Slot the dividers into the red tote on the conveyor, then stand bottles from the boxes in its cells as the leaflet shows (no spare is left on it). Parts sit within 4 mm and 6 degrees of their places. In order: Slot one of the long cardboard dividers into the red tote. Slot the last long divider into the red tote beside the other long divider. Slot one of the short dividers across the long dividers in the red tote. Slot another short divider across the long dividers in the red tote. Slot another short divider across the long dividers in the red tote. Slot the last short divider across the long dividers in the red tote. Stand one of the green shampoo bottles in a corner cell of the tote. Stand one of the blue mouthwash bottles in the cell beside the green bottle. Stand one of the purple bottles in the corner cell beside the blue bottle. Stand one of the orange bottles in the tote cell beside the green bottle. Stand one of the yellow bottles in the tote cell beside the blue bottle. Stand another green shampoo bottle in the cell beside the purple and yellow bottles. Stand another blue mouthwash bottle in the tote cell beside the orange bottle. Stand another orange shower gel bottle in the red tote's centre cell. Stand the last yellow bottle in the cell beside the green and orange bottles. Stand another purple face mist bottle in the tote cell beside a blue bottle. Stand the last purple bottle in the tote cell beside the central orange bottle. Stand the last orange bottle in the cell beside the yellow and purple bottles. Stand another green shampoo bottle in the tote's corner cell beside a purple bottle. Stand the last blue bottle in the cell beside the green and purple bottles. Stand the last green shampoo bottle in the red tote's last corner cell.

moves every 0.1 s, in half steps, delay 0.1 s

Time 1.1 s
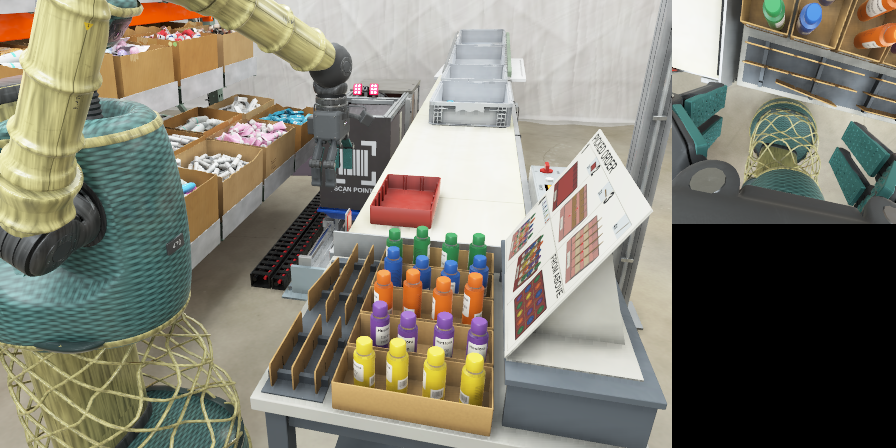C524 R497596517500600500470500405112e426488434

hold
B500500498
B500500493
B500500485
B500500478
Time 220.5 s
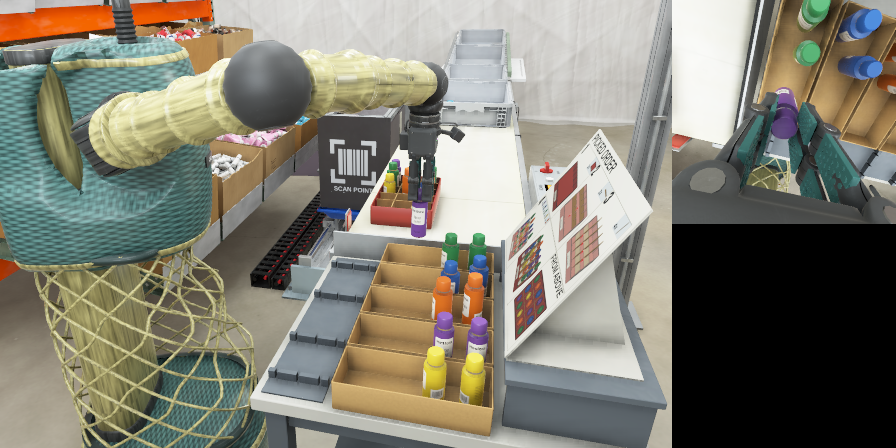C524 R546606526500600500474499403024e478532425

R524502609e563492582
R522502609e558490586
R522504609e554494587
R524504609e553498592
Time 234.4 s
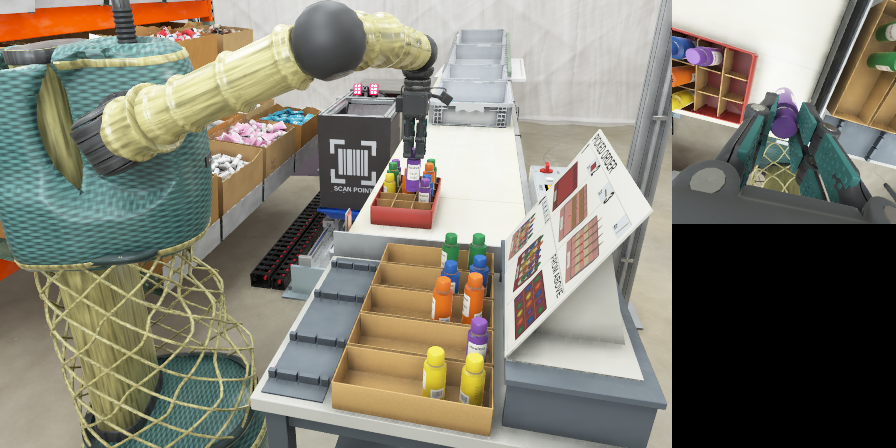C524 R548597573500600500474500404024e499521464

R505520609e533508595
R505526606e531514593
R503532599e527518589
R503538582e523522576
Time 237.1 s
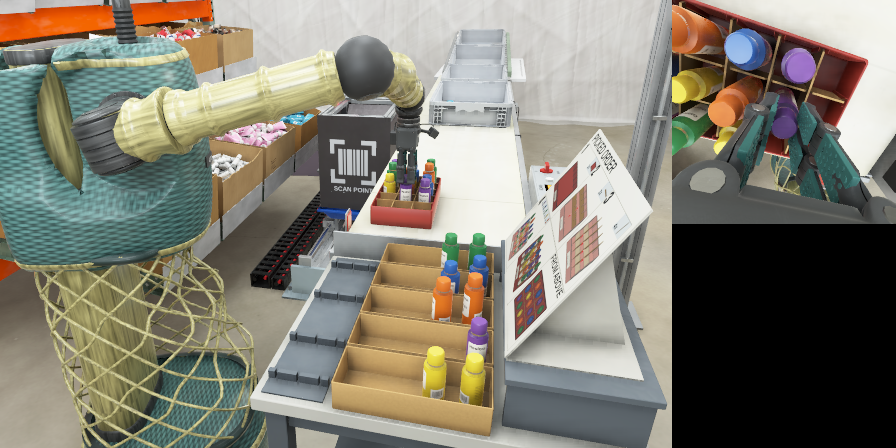C524 R549630612500600500474500403024e513538502

R499504501
hold
hold
hold
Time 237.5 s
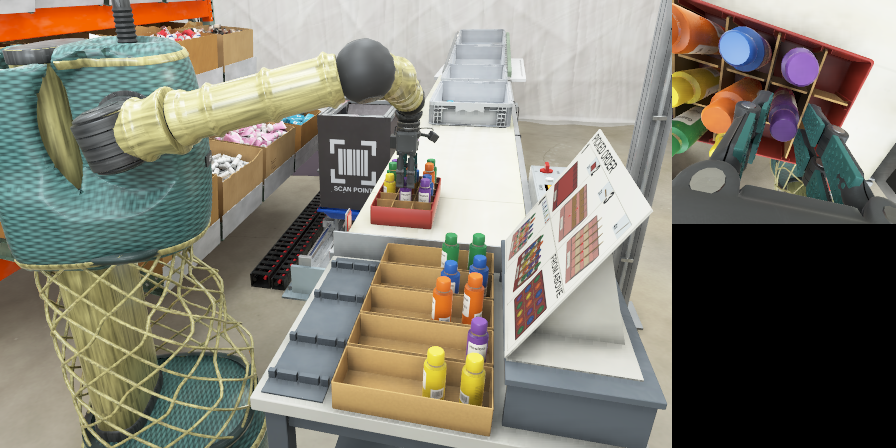C524 R549631612500600500474500403036e514539502

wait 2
R500484500
R500466500
R500450497e493478490
R499444490500500500506e491476483
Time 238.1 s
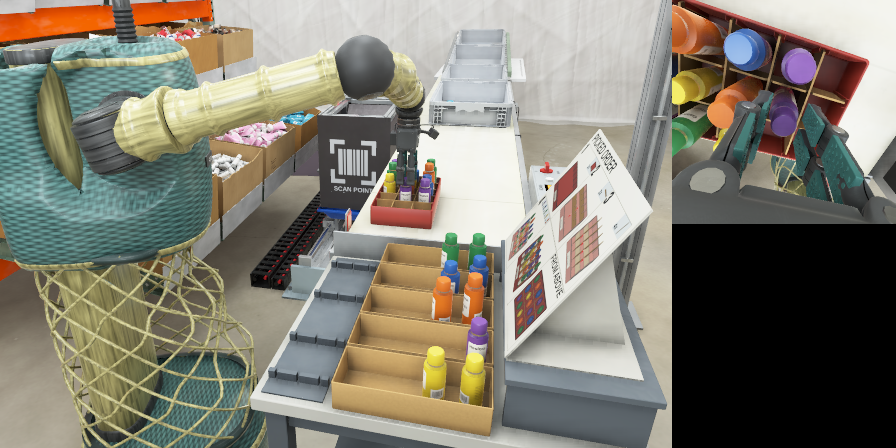C524 R549628612500600500474500403036e513536502

R500450469e489474466
R500458446e486474446
R497468421e481480425
R498476402e477484410
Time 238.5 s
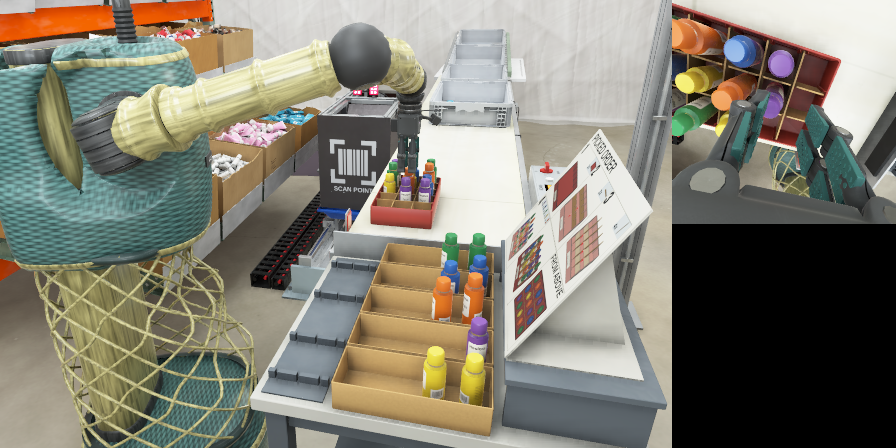C524 R549617606500600500474500404042e511531495

R498484394e474490404
R498490394e471492407
R497494393e469496407
R497496393e464498408
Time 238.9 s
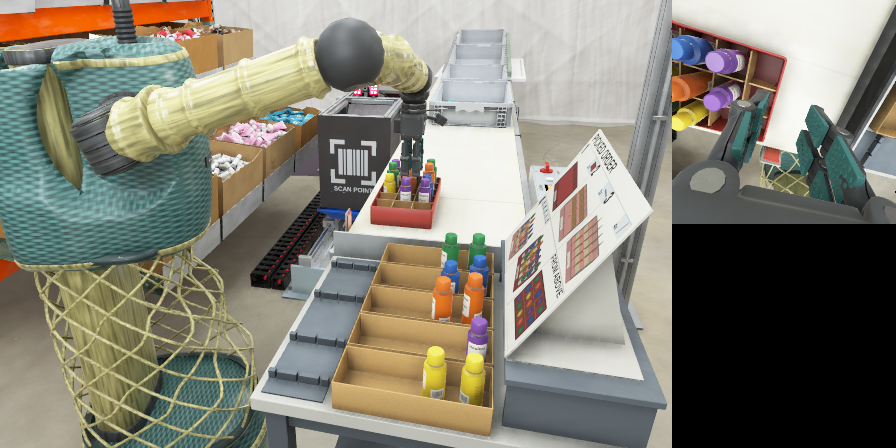C524 R549613584500600501474501403042e506528474

R497498393e463502412
R498500394e460506412
R498500394e457506415
R497502393e454508418
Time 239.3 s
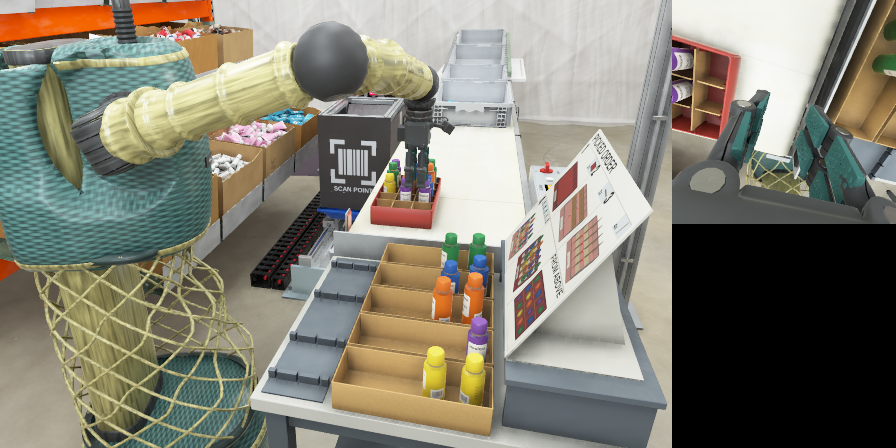C524 R549613560500600501474501403042e498529454

R498502394e452510421
R498502394e450510425
R498502394e447512425
R498504394e447518428
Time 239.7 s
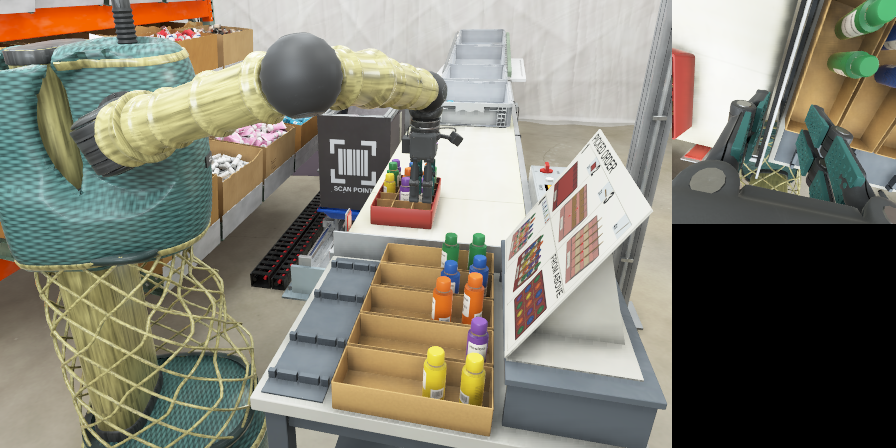C524 R549613537500600501474501403042e487531436

R498506394e446518432
R498506394e443518435
R498504394e440516438
R497506393e442520442
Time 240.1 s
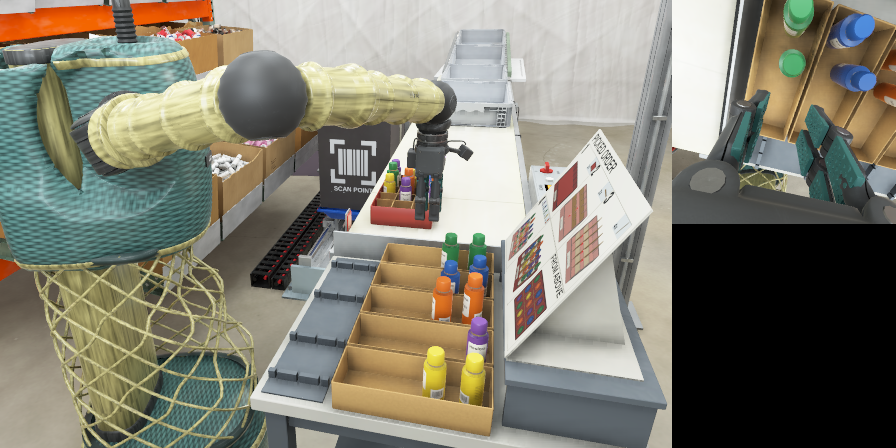C524 R549614513500600501474501403042e475535420

R497506393e440516446
R497506395e442518451
R498504400499500499500e446524455
R498506402
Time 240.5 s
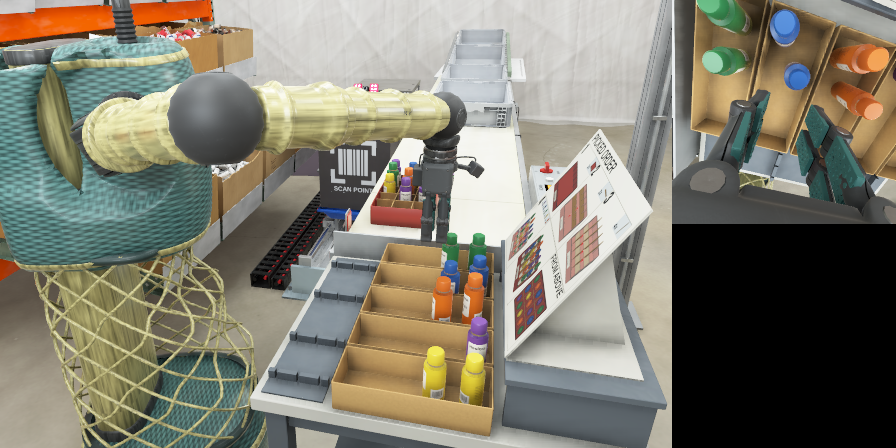C524 R549616490500600501474501403042e462539408

R497508415
R497508429
R498506445
R500506458e482514487
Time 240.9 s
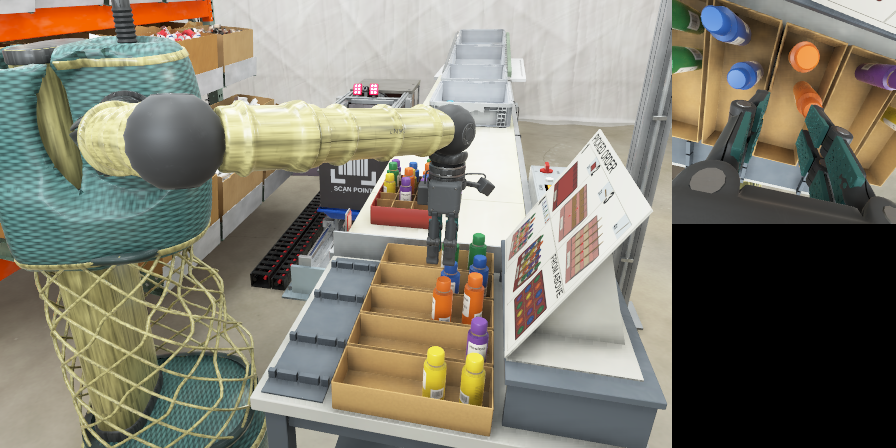C524 R549617471500600501474501403042e452543400

R500506472
R500506483
hold
hold
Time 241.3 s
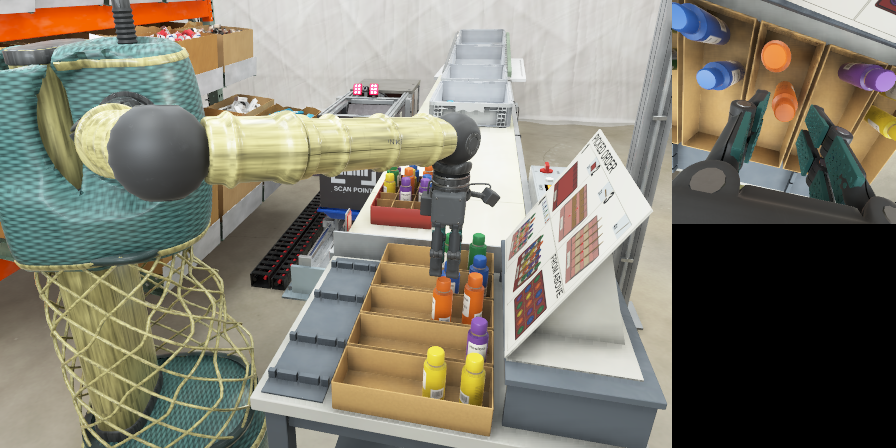C524 R549619464500600500474500403042e449545398

R500500503
hold
hold
hold
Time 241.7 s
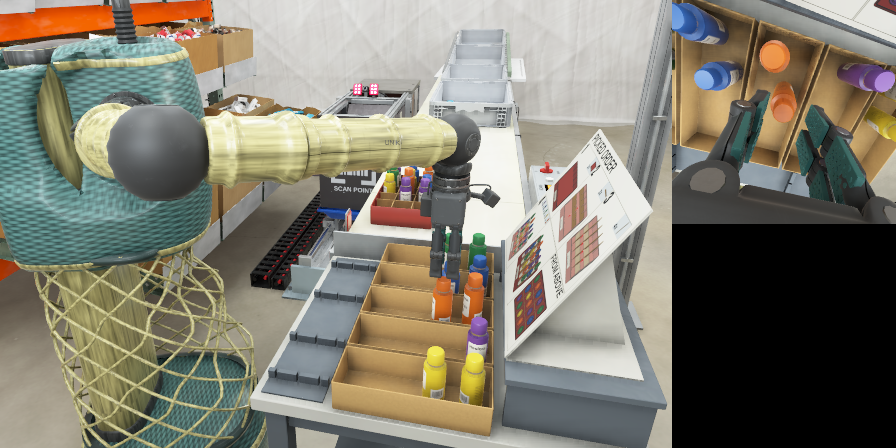C524 R549619464500600500474500403042e449545398

hold
R500498503
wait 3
R499510501
R499522501
R499534501
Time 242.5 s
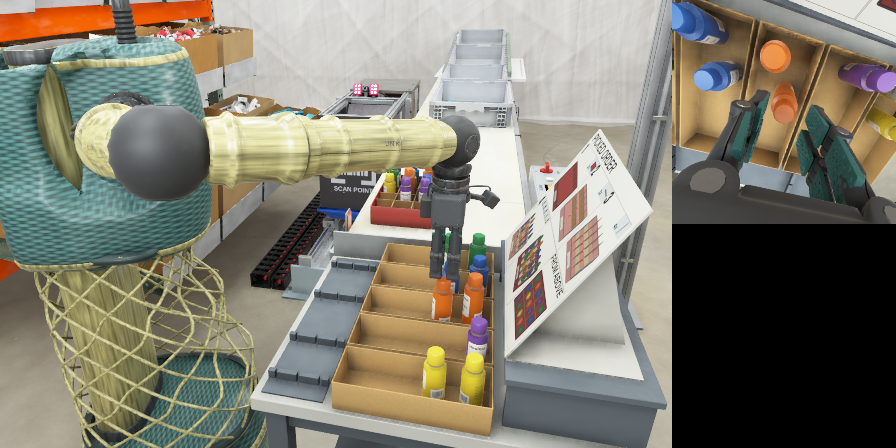C524 R549621464500600500474500403042e449545398

R499538501
R499532501
R499520501
R499508501
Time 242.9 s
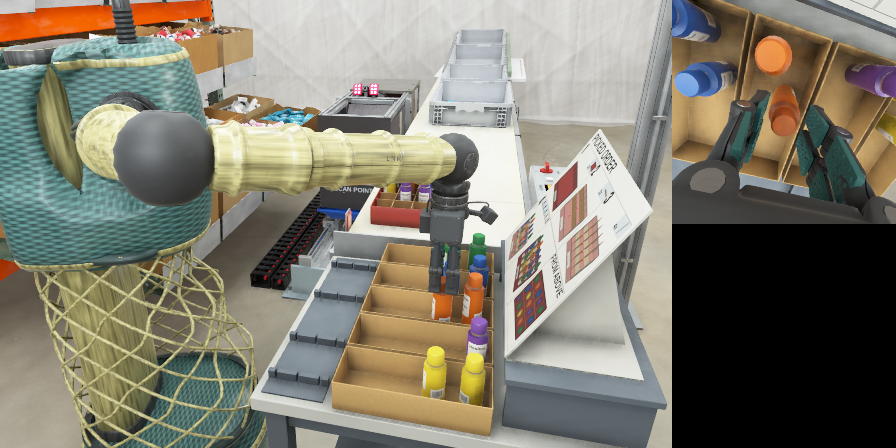C524 R549627464500600500474500403042e450547398

hold
R501498501500500500460
R501498501500500500460
R499500501500500500462
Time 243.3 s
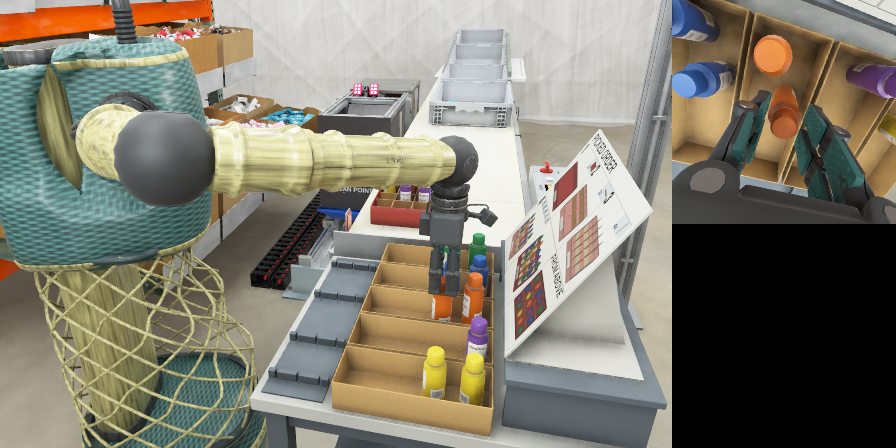C524 R549629464500600500474500403030e450547398

R499500501
hold
hold
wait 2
R499482501e499504499
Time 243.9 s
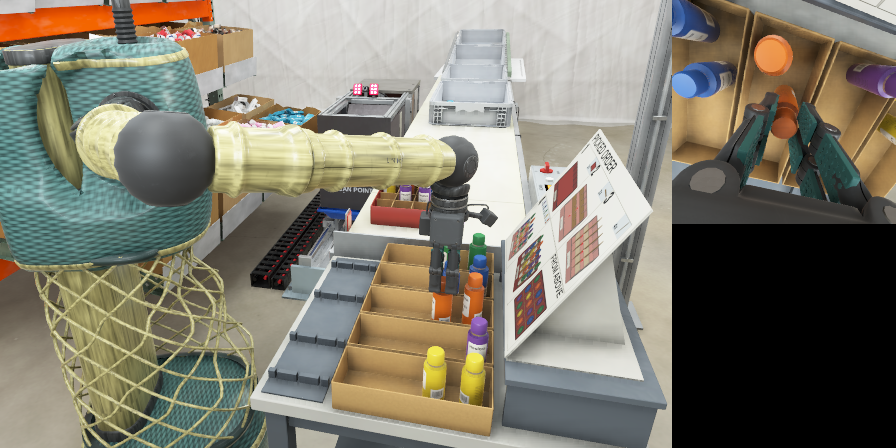C524 R549629464500600500474500403024e450547398

R499462501
R499436501
R500416506
R500410517e501472507
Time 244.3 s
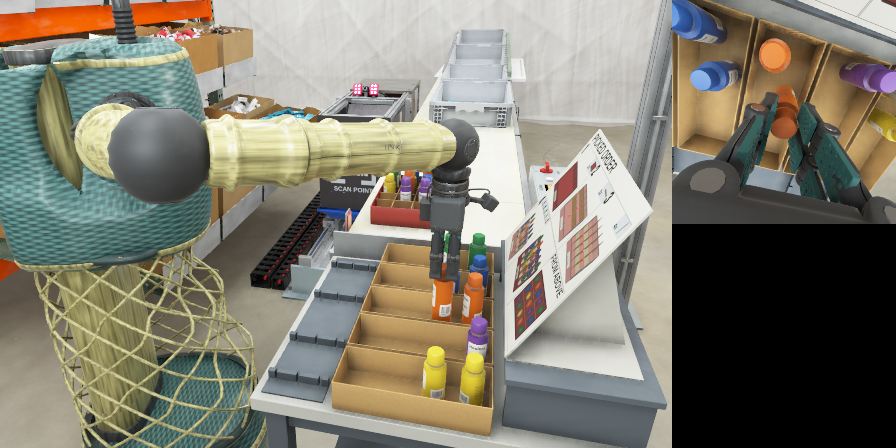C524 R549619464500600500474500403024e449546398

R499418533e507474510
R497434554e518470518
R495444574e528468525
R493458592e537468531
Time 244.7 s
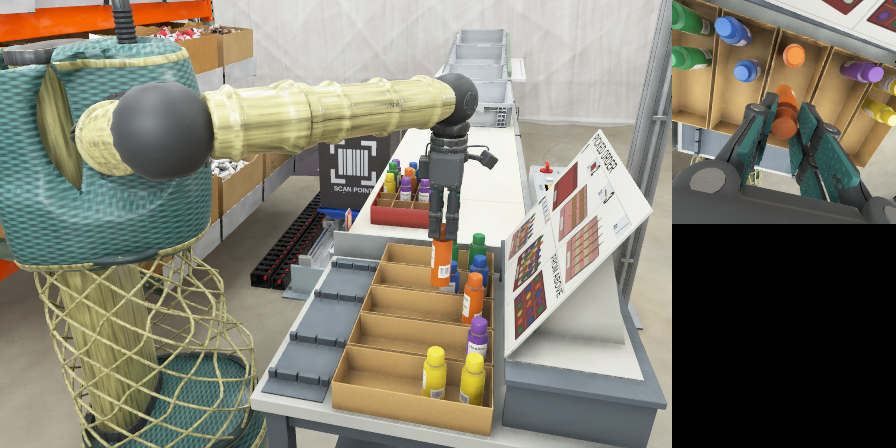C524 R548603473500600500474500404024e450539400

R493468603e547470538
R492480608
R490490609
R492492610e552474549
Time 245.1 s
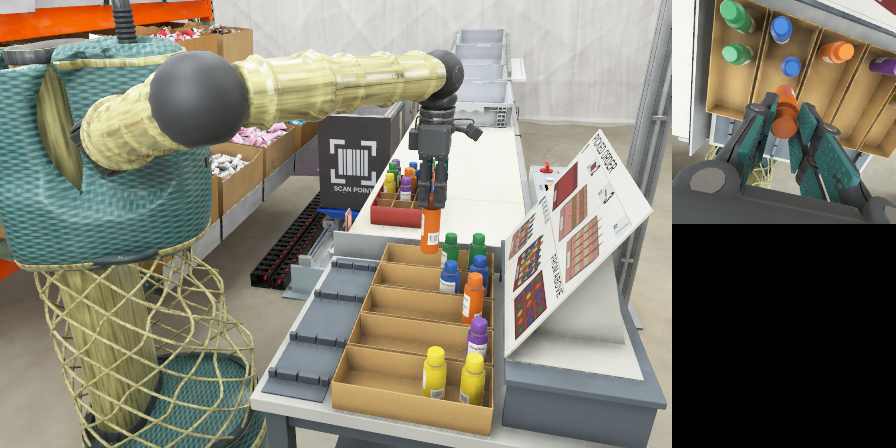C524 R546597494500600499474499403024e460532408

R492494610e555480552
R493496609e554478556
R493494609e554474562
R492494610e553478563
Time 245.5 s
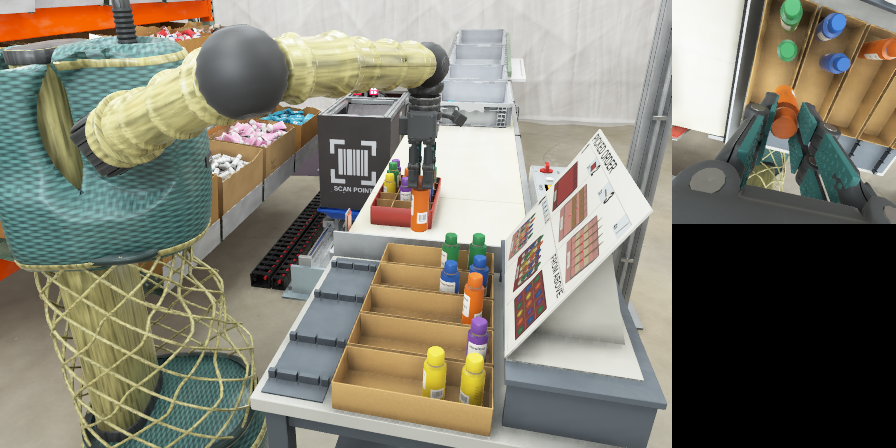C524 R544596518500600499474499403024e471526420

R492494610e553478566
R493494609e551480571
R493494609e550480575
R492494610e547482578
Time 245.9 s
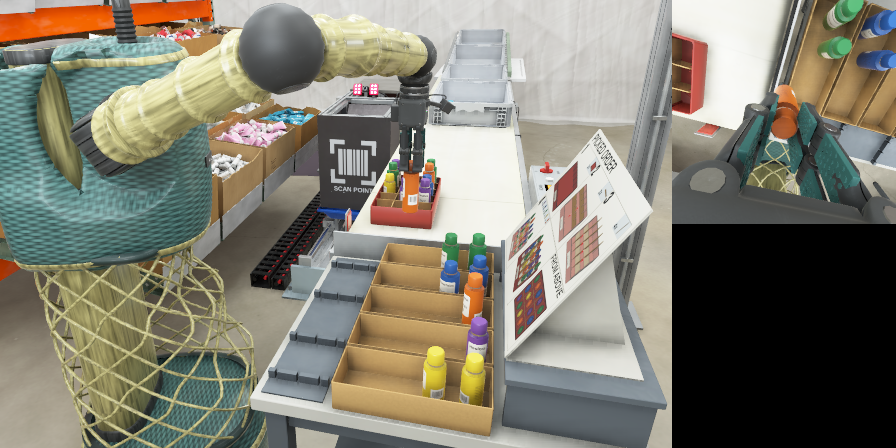C524 R542595542500600499474500404024e483521436

R492492610e544482578
R490494609e543484582
R492494608e540486585
R493494609e537488588
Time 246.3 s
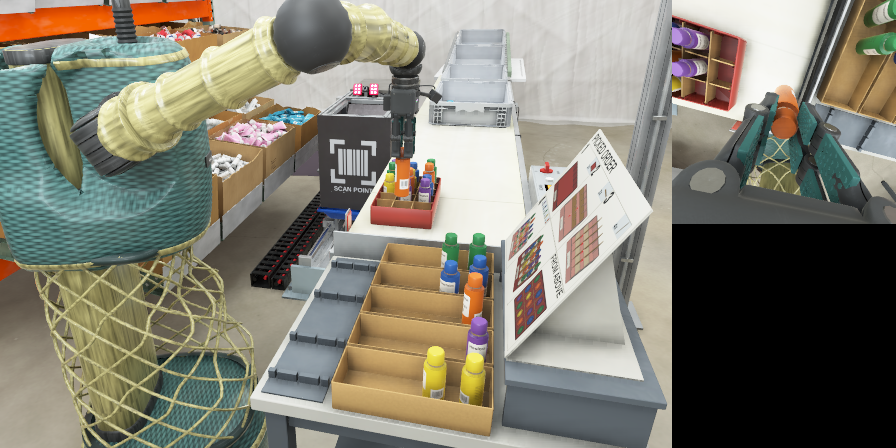C524 R539594565500600499474499403024e492517454

R493494609e534488590
R490496609e530488592
R490496609e529494593
R492498608e526498593
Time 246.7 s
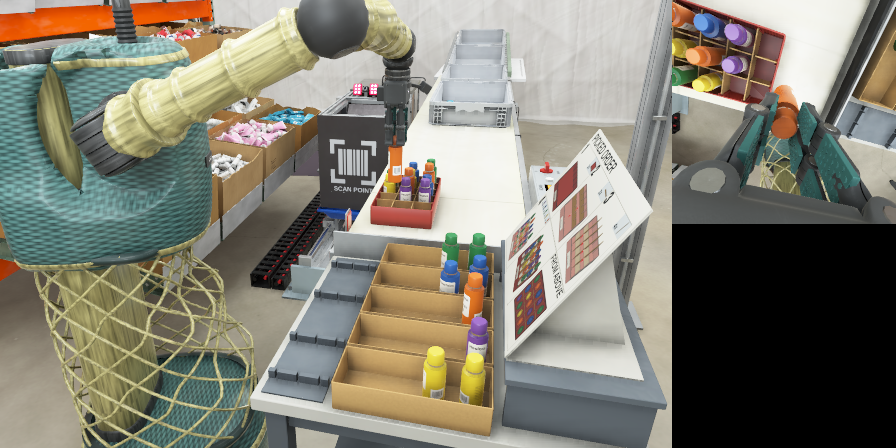C524 R537593589500600500474500403024e500515474

R493506606e523502593
R492524596e522510586
R493540581e520520573
R497554551e517526548
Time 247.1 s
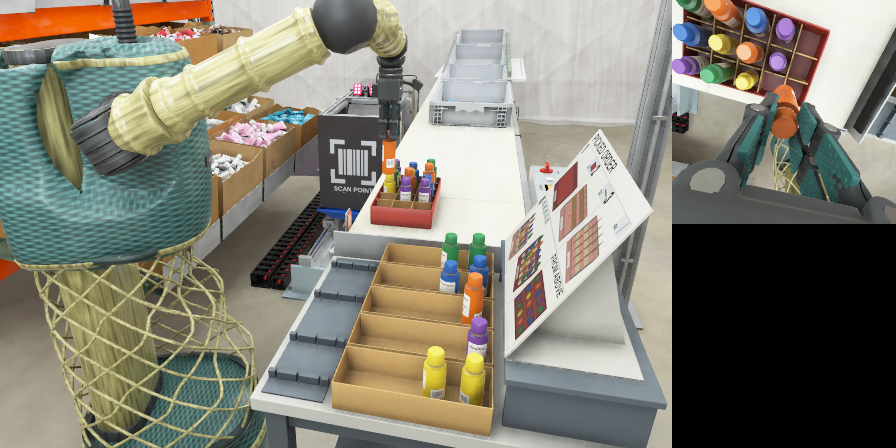C524 R535596611500600499474499403024e505515495

R500562525e514530525
R500554506e511526508
R500544500e508520503
R499530499e507514501
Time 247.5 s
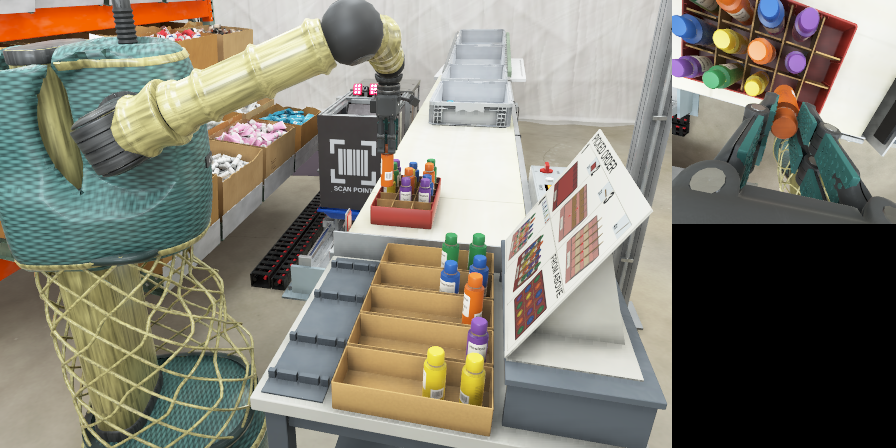C524 R535608616500600500474500403024e508521502

R500520500
R500508500
hold
hold
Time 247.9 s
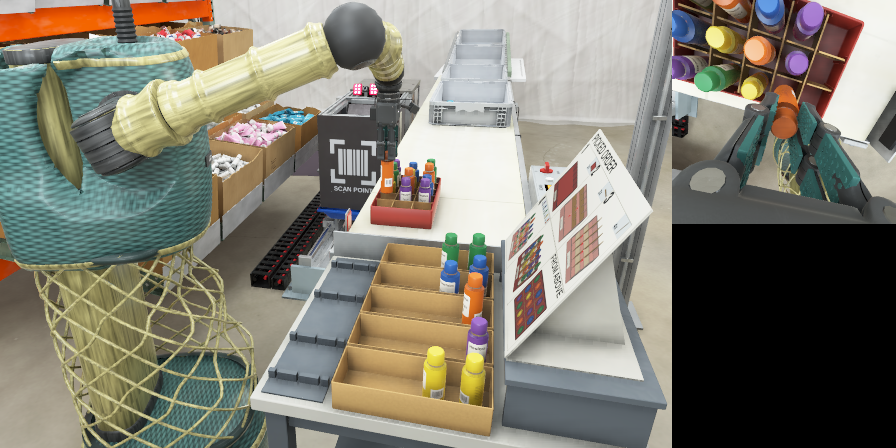C524 R535612616500600500474500403024e509523503

hold
R500500500
R500500497
R500502497
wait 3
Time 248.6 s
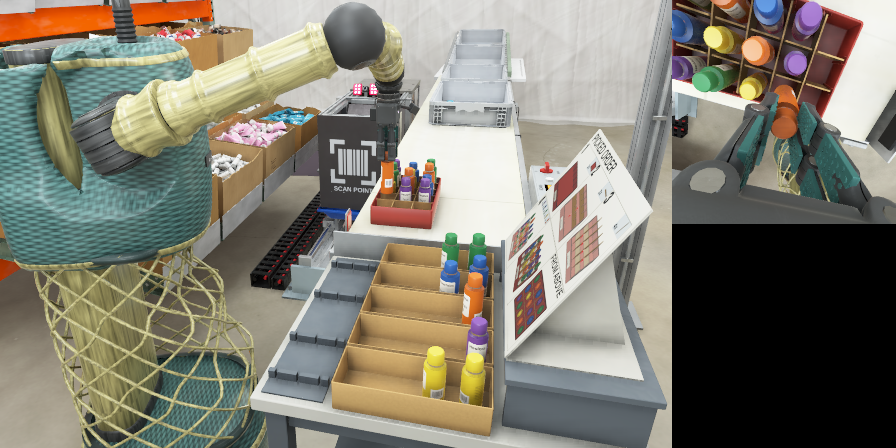C524 R535612616500600500474500403024e509523502

R499512501
R499528501
R500546500e510528504
R500556500
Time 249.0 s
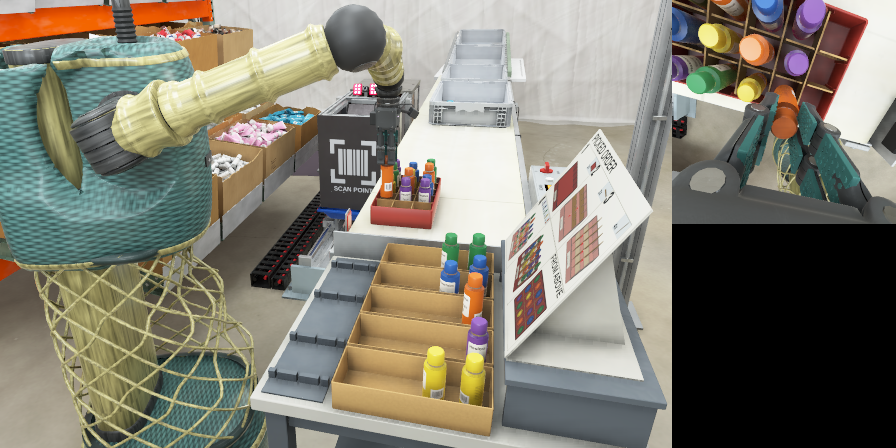C524 R535616616500600500474500403024e509524503

R500556500
R500544500
R500526500e506518500
R499512499500500500512
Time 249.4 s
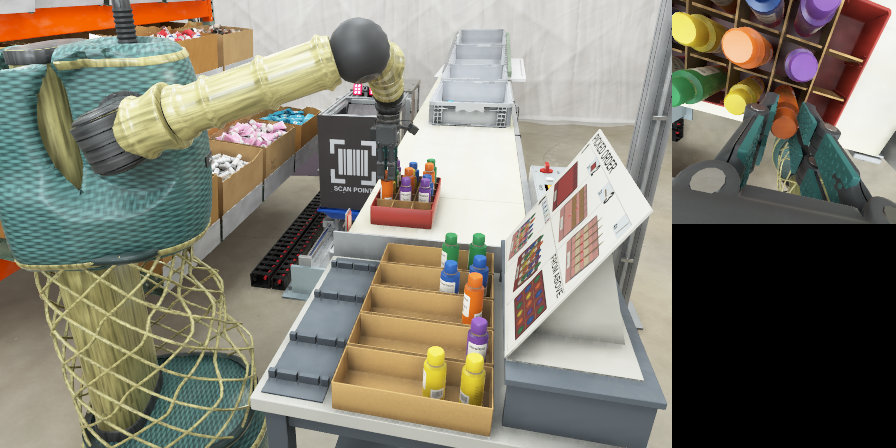C524 R535628616500600500474500403024e511530505

R499506499
hold
hold
hold
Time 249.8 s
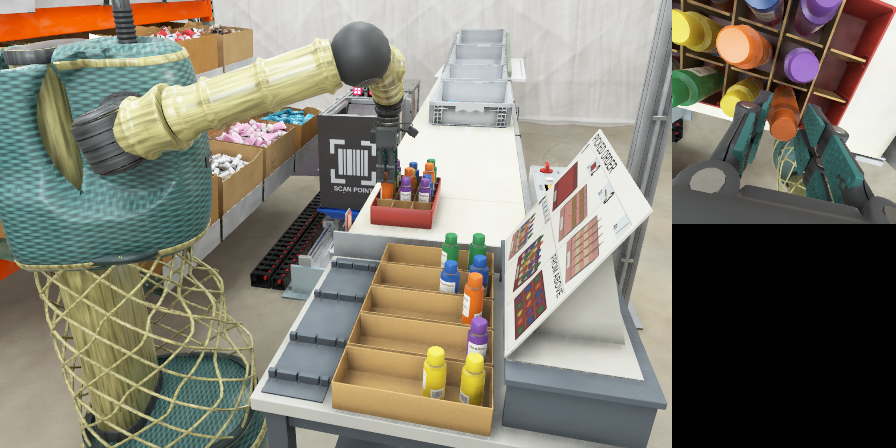C524 R535629616500600500474500403036e512532504

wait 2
R500484500
R501464499
R501448490e490474484
R504442479500500500506e489474472
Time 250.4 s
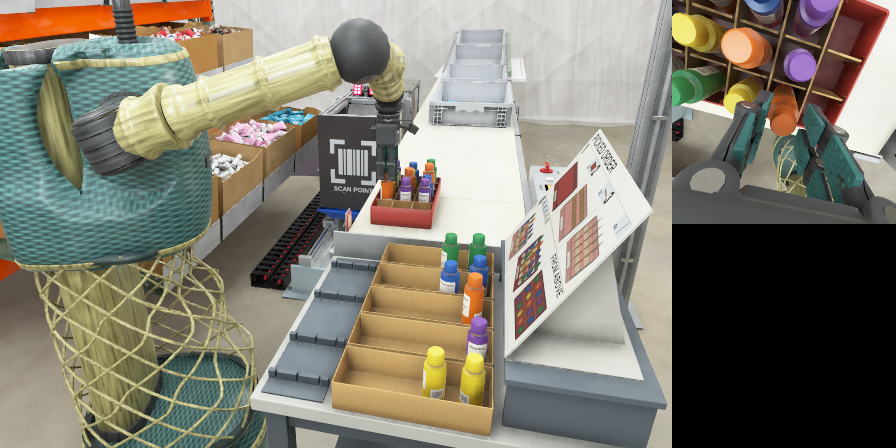C524 R535625616500600500474500403036e511529504

R511448452e487476451
R518456425e484480431
R524472408e481488417
R525484401e480494412
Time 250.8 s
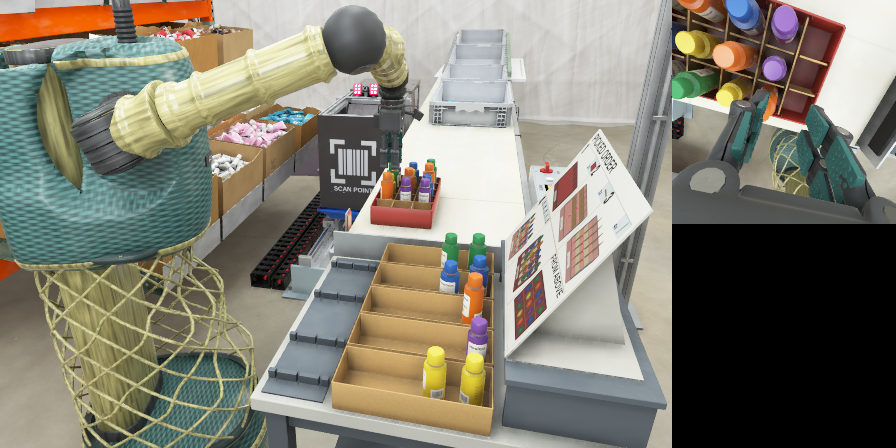C524 R538614606500600500474500403042e508524493

R525492398e478500414
R525496395e476502414
R525500395e474506415
R527502397e473508419
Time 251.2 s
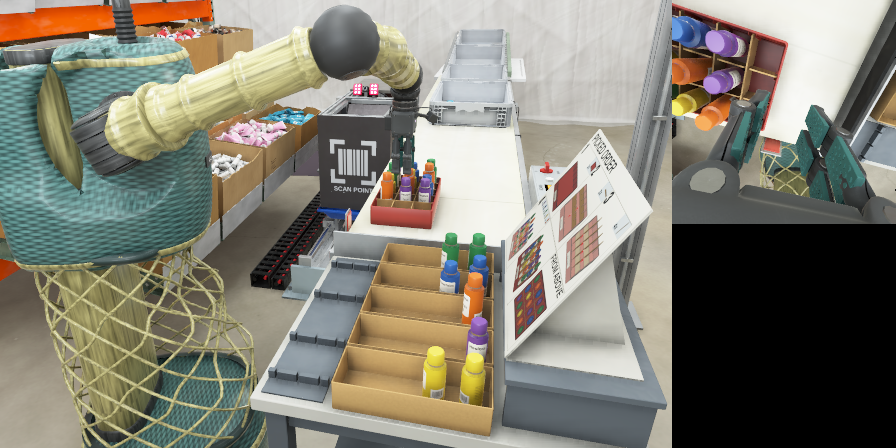C524 R544612584500600500474500403042e504524474

R525504395e470510422
R525504395e469510424
R527502397e467510428
R527504397e466514429
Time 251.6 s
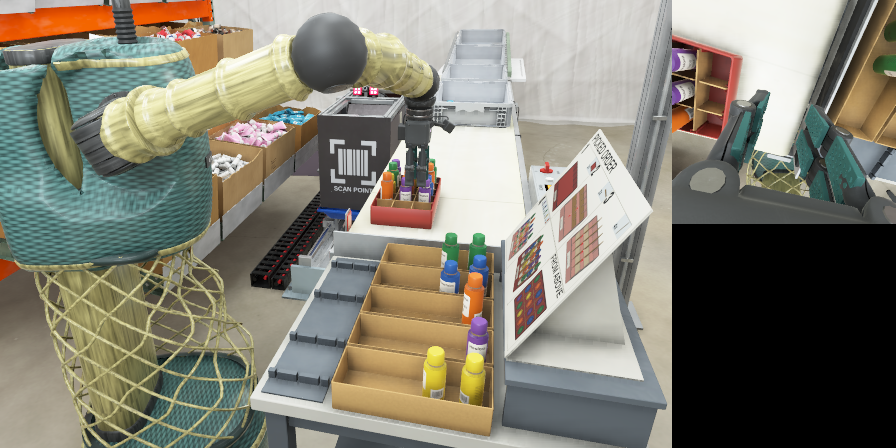C524 R550612561500600501474501403042e497526456

R525508395e466518432
R525508395e464516436
R524508400e466514444
R524510405e467516448
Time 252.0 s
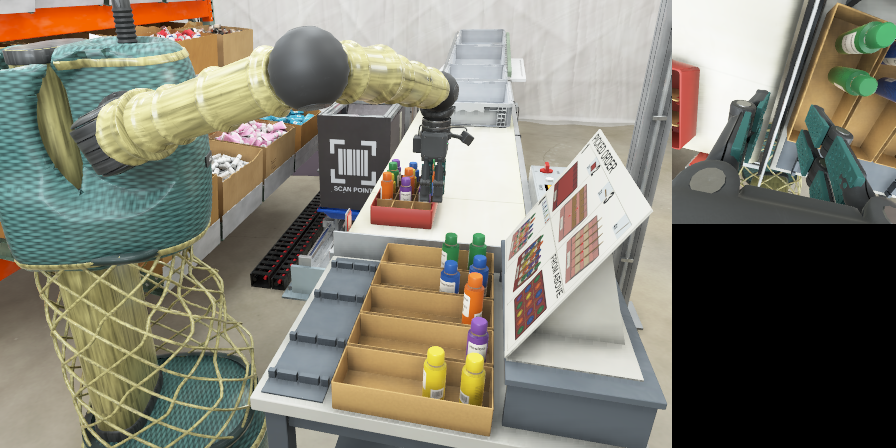C524 R556614538500600501474501403042e490529441

R521514416e473516456
R517516429e479514468
R513516448e484512476
R508516463e489510483
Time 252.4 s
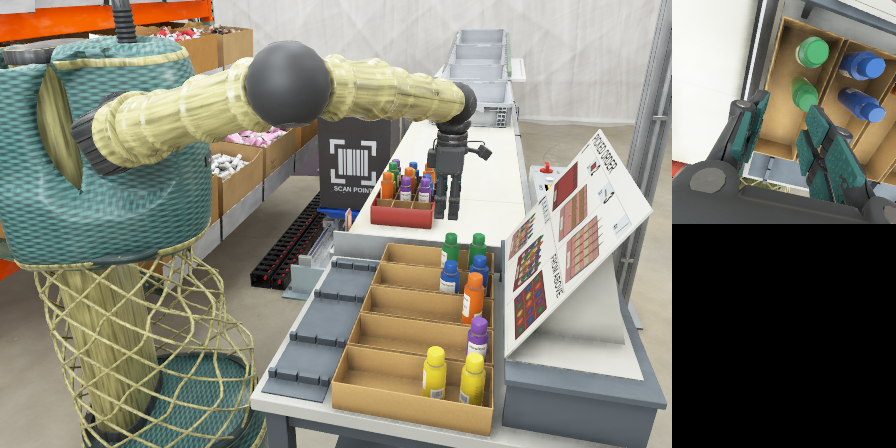C524 R561617520500600501474500403042e484533431

R506514477e496512490
R503512489e497508494
hold
R499502501
